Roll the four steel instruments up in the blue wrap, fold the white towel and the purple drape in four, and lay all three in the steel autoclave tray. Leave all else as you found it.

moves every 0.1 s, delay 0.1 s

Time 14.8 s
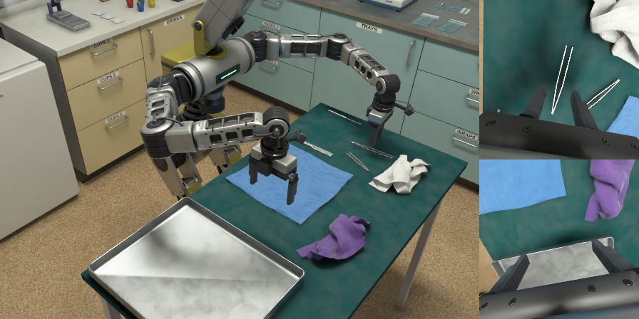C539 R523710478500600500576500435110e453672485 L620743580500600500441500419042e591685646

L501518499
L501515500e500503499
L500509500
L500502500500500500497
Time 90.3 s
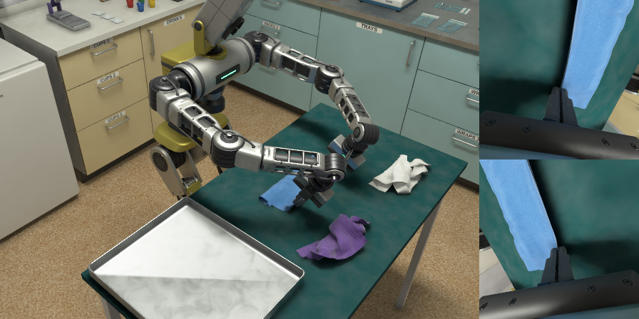C539 R546750510465589530567546442002e494693503 L576750549465589530433454558002e577694603

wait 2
R499498501501500500510 L500499501501500500510
R499497501501500500520 L499497501501500501520
R499497501 L499496501
R500496501 L500496501
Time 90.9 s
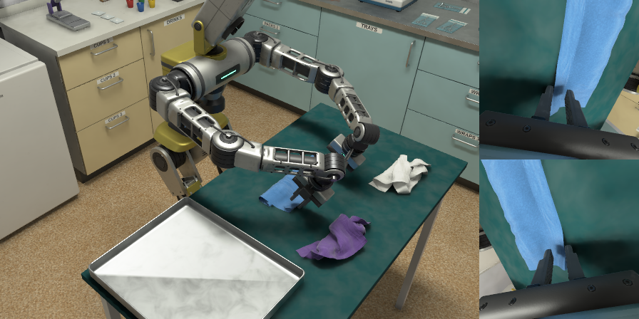C539 R545749510465588531567547443022e494693503 L576748550464588531433453558022e577693602

R502493499 L501494499
R503490497499500500500 L503491497500500499500
R504489497499500499500 L504489496499500498500
R504489497499500499503 L504489496499500499503
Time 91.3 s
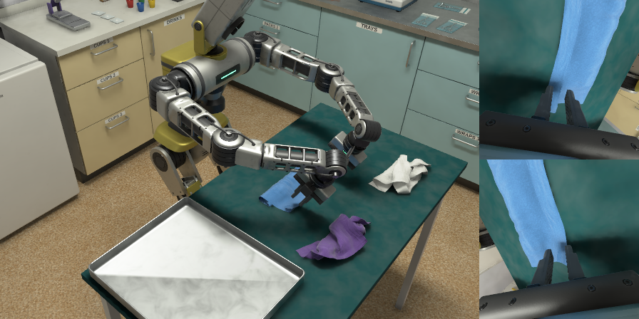C539 R546745510465589530567546442022e494692503 L577745549465589531433454558022e577692602

R504489496499500499500 L505489497499500499500
R504490496499500499500 L504490497499500499500
R503494498 L502494498
hold
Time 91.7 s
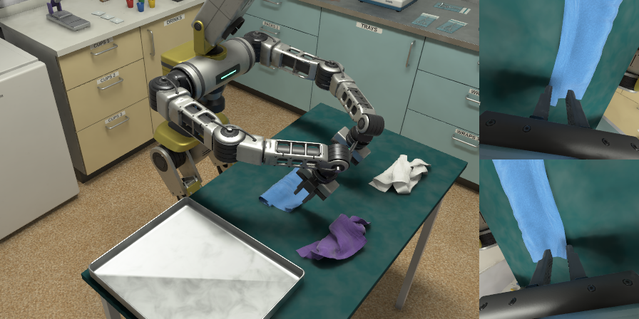C539 R548741508466590529568544442025e495689504 L578741548466590529432456558025e577689601

hold
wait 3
R500497507498500497505e492494492 L505495504499495496500e507493512
R500494514495500494512 L510490507498490492503e514488519
R499492517494501494500 L511488508497489491500
